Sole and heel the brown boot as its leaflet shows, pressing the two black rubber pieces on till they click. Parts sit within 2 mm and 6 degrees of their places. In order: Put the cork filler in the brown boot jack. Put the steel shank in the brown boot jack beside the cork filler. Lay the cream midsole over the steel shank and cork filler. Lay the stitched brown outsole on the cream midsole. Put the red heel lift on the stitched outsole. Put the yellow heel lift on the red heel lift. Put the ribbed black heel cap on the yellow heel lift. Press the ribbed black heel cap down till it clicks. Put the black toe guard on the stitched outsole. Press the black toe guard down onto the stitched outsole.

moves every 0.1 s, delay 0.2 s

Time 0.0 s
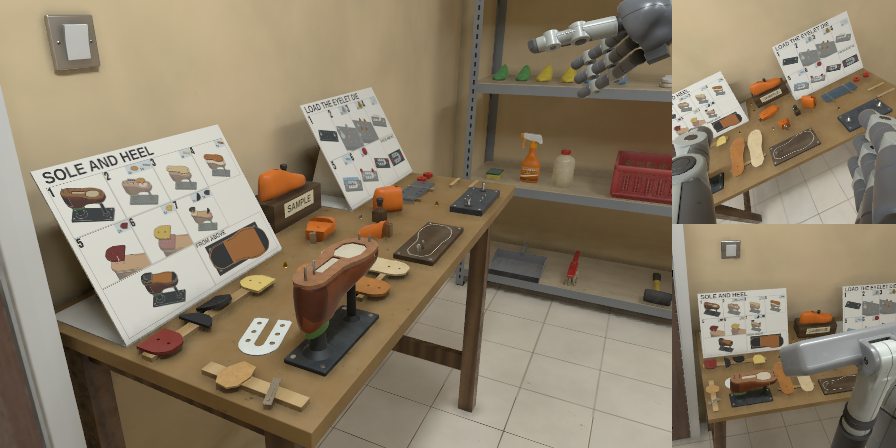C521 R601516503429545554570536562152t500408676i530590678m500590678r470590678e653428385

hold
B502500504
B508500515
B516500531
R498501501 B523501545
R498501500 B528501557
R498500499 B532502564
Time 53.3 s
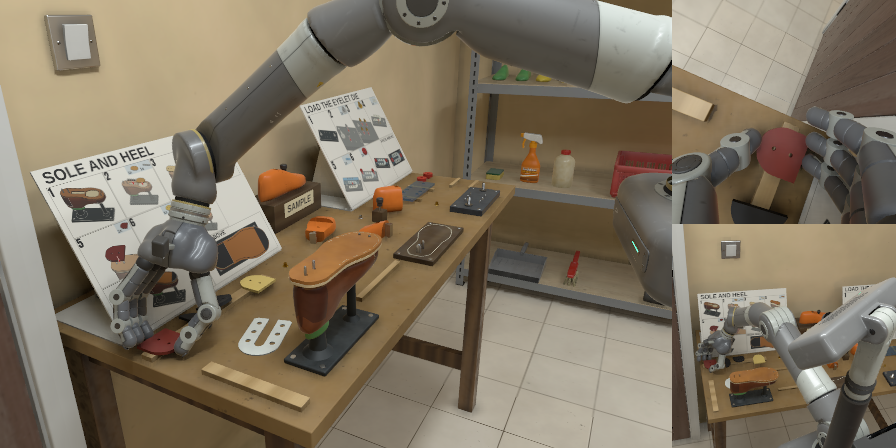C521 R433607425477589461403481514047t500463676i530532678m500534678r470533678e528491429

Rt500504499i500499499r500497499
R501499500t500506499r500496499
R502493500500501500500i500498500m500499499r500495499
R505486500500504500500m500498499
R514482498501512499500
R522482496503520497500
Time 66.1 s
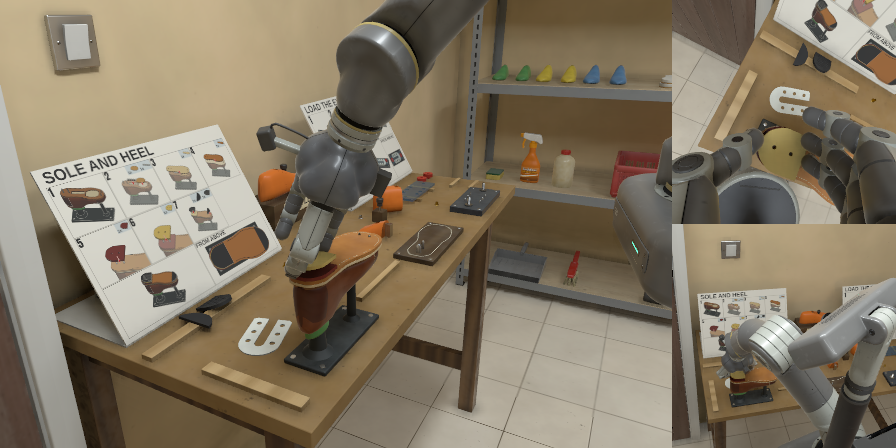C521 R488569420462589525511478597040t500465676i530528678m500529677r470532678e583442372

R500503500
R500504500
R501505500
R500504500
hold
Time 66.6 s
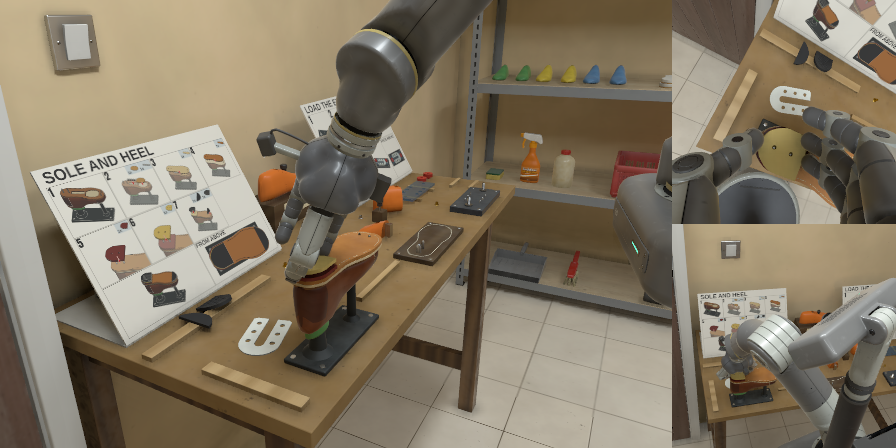C521 R488571420462589525511478597040t500465676i530528678m500529677r470532678e582443372

hold
R500501500t500502500r500497500
R500501500500500500500t500499500r500499500
Rt500498500i500502500m500502500r500501500
R500500501t500497500i500503500m500503500r500503500
R500495501t500496500i500505500m500505500r500504500
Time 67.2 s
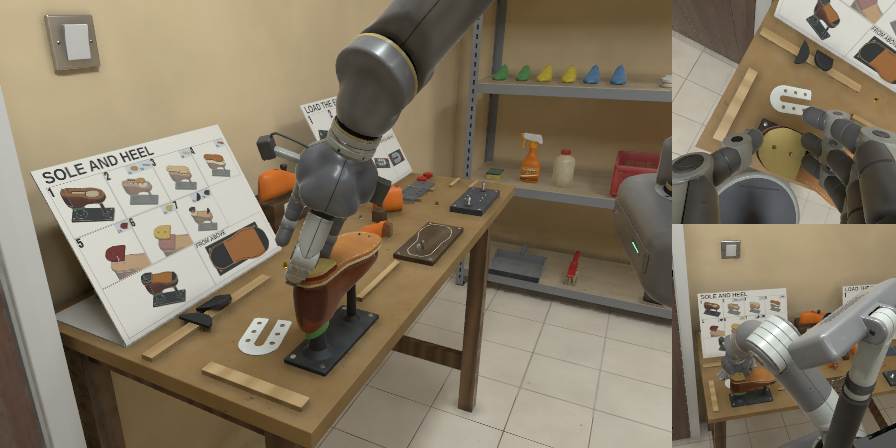C521 R488571420462589525511477597042t500464676i530528678m500529677r470533678e581443372

R500489500t500495500i500508500m500507500r500505500
R501486499t500497500i500507500
R500488500m500504500
R500493500
hold
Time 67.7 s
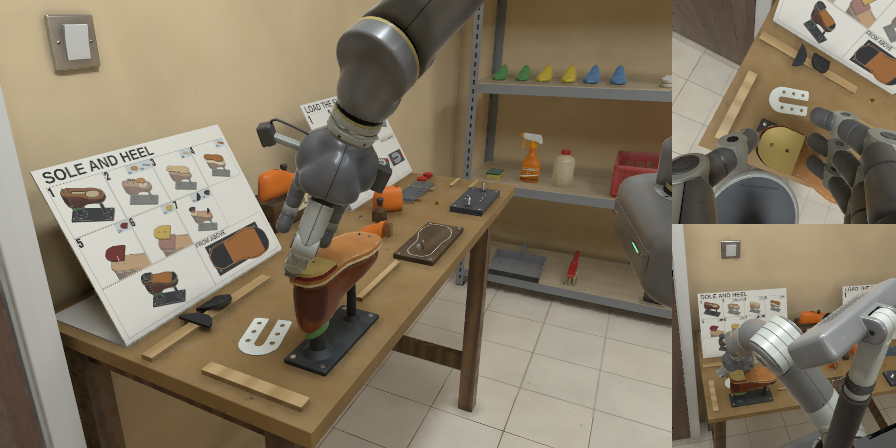C521 R489566420462589525511478597054t500460676i530537678m500537678r470538678e585442372

hold
hold
Rt500497501i500505501m500503501r500504501
Rt500485504i500523503m500516504r500520502
Rt500466504i500547501m500533504r500552498
Rt500454500i500573482m500539501r500567486
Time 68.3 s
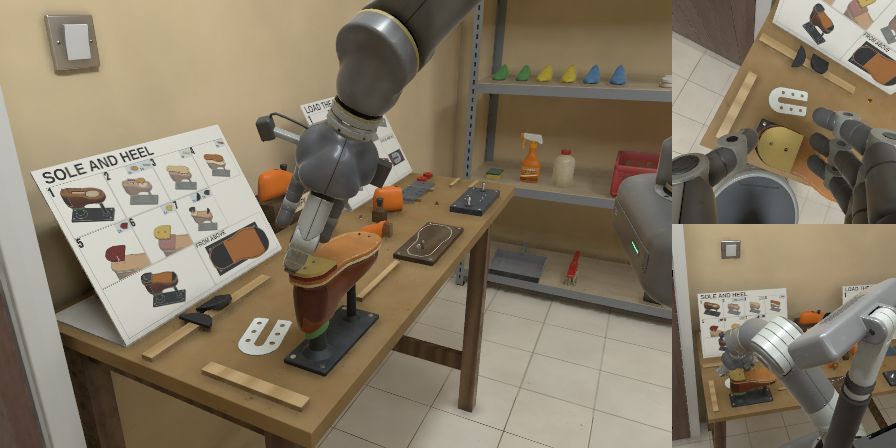C521 R489566420462589525511478597058t500458677i530541679m500540678r470541679e585442372

Rt500466497i500555481m500536496r500553483
Rt500481496r500531484
Rt500488496i500514490r500518487
Rt500493497i500509493r500511491
Ri500507494
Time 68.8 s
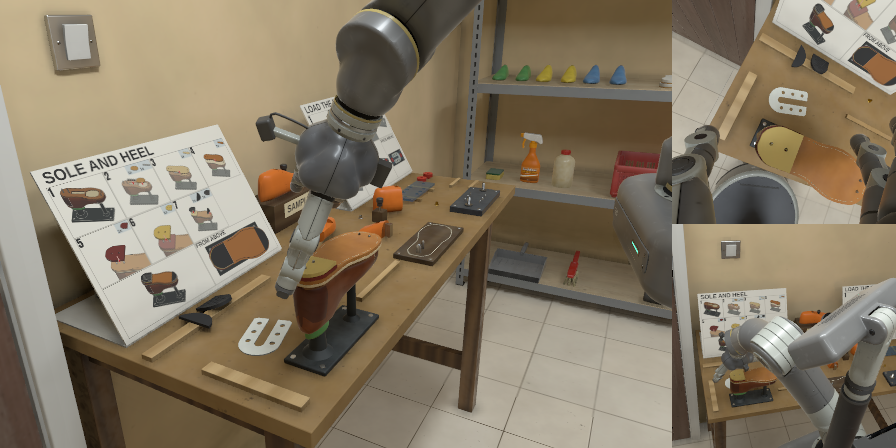C521 R489566420462589525511477597152t500411677i530618662m500589678r470618662e585442372

R498501502t500507499m500492500r500503498
R496504505499501499500t500512500m500488500
R493507508498502499500t500512500m500489500
R489510512497503498500t500510500m500489500
R485513515495505497500t500508500m500489500
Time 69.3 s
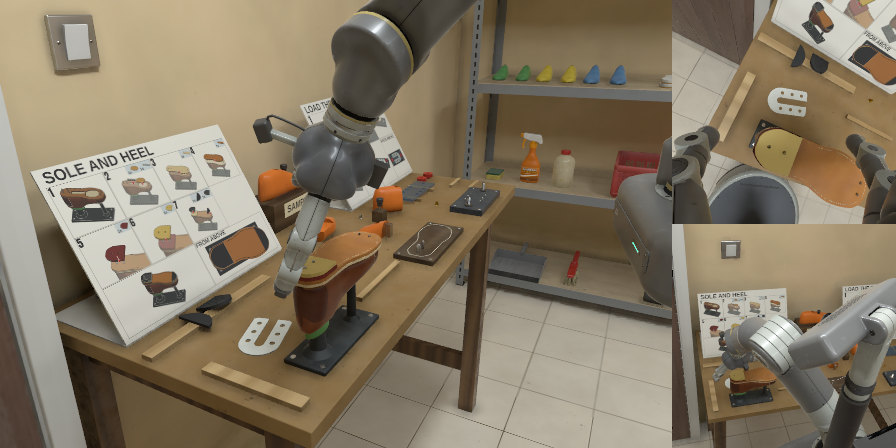C521 R487567422463590525512479597136t500419676i530625657m500578678r470625657e582442373

R481516518494506497500t500506500m500489500
R480518520494506496500t500506500m500489500
R479518521493506495500t500506499m500489499e463519514
R479518521493506495500t500507499m500489499
R479518521494506495500t500508500m500488500
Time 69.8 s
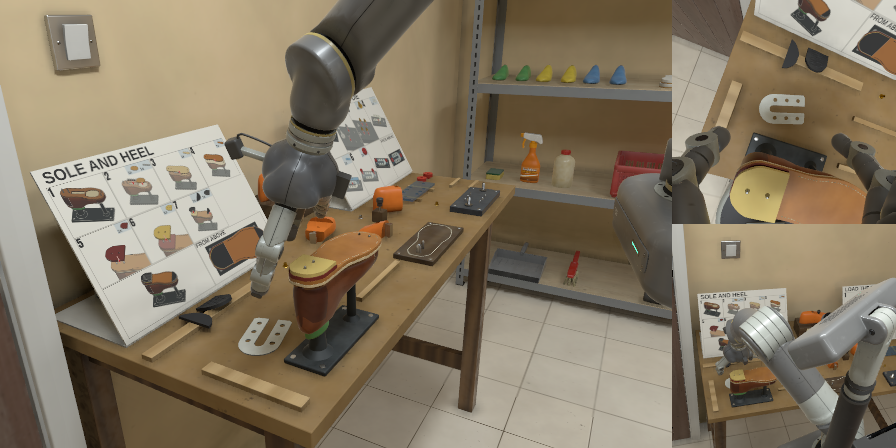C521 R478575430472594520521486597112t500428677i530625657m500563678r470625657e568448378

R478518521494506495500t500509500m500487498
R478518521494507495500t500509500m500488494
R478519521494507495500t500509500m500488488
R479518521495506495500t500509500m500494493
R478518521495506495500t500510500m500496493
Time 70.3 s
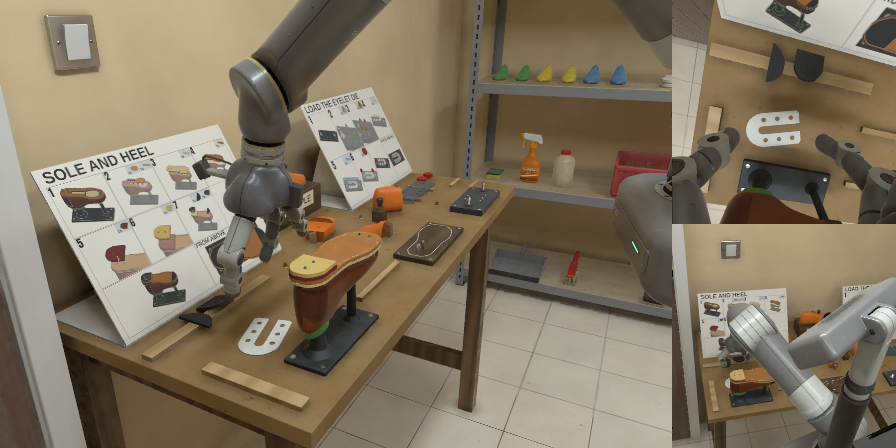C521 R466586441485598511532494595081t500439676i530625657m500543673r470625657e547462386

R477518521495506495500t500509498m500498495
R478518522495505495500t500511491
R478517521495505495500t500512486
R480515519496505495500t500508494i500499501m500498499r500499501
R483513516497504496500t500501504i500495504m500494499r500494505
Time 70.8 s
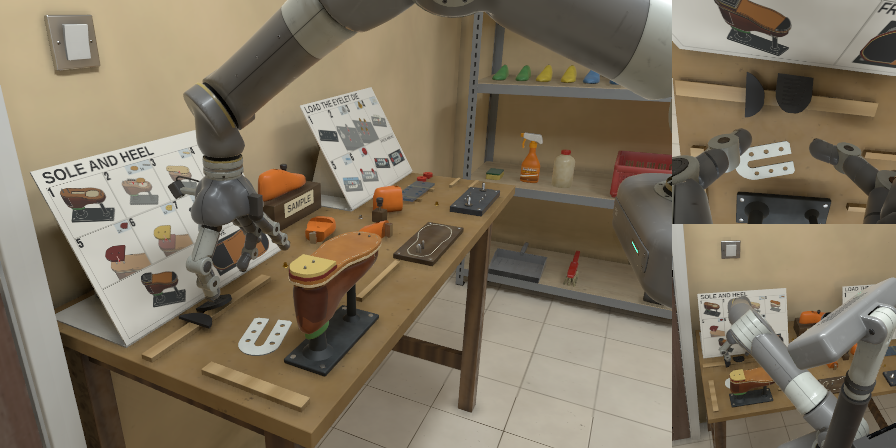C521 R453597453498600502543499590056t500457669i530625657m500537663r470625657e529486403

R487510512498503497500t500499501i500500501m500501500r500501500
R491507509498502498500t500502494m500502500
R495504505499501499500t500501497i500501500m500499500r500501499
R498502502t500499498i500501499m500501501r500501499
Rt500500498m500500501
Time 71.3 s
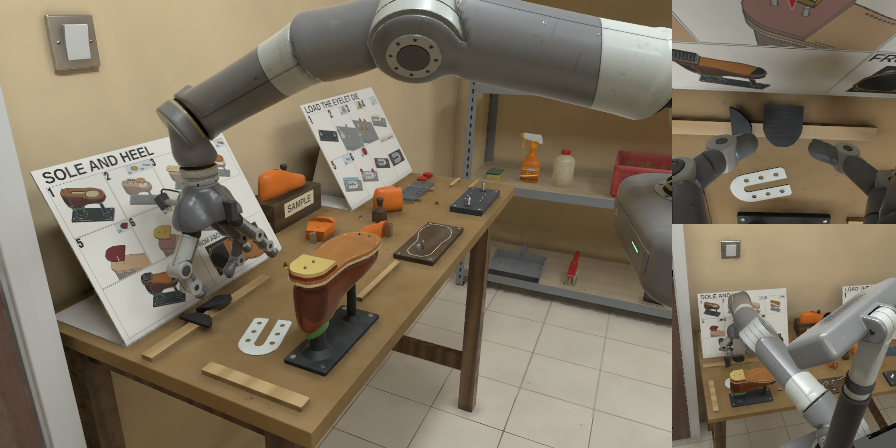C521 R446602459505600498548499588051t500461664i530625657m500535663r470624657e524500414

Rt500500497m500502500
Rt500500498i500503497
R500502500t500500499i500504496m500501500
R499507500t500500499
R499512500
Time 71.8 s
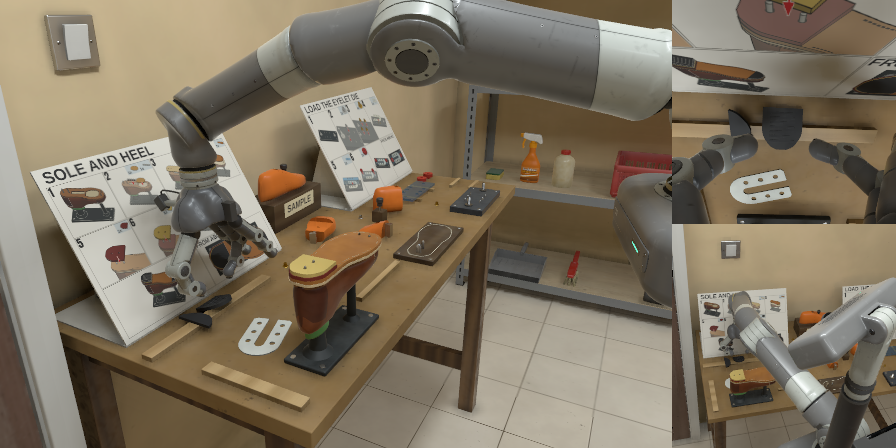C521 R446602459504600498548499588052t500461662i530622660m500536663r470624657e524500415

R500515500
R500515499
R500512499
R500508500500500501500
hold
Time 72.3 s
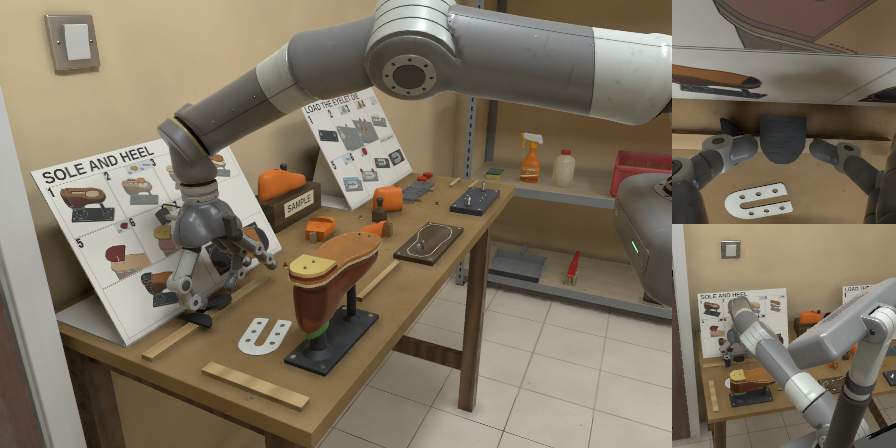C521 R446610459505600498548499588052t500461661i530622660m500537663r470624657e523505415

R501502500t500501499i500503497m500499499
R500503500t500503500i500501499m500495499r500497503
R500503500t500503499i500497503m500494498r500493506
Ri500494505r500493506
Ri500494505r500492506
